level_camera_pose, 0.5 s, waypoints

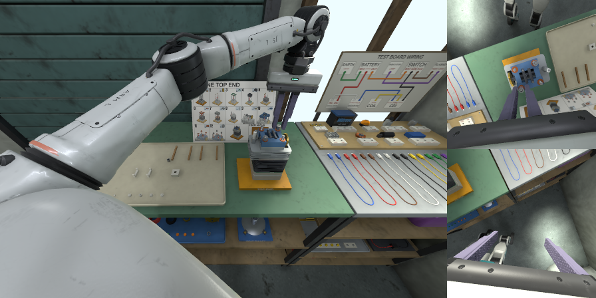R 438 206 25, 0 100 0, 83 0 -56, 128. L 188 274 430, 0 100 0, -99 0 17, 19. Base. Head 34 42. Camera 505, 0 67 74, 100 0 0
R609552256500600500583500444128 L547569357500600500401500517019 B500500500 E500500

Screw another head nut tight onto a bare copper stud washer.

L547569357500600500438500422019
